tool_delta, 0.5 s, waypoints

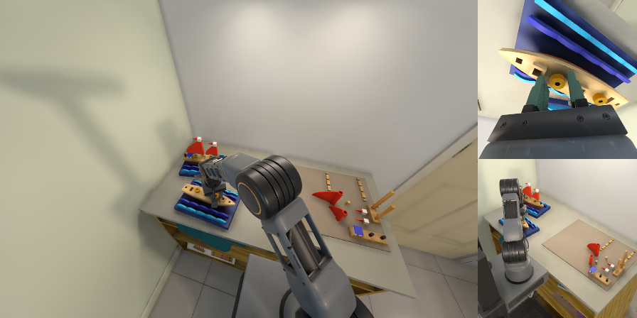R -107 642 398, 1 100 0, -94 0 -34, 34. Base. Camera 1555, 0 71 70, 100 0 0

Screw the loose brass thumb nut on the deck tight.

R499500500500500499466 B500500500
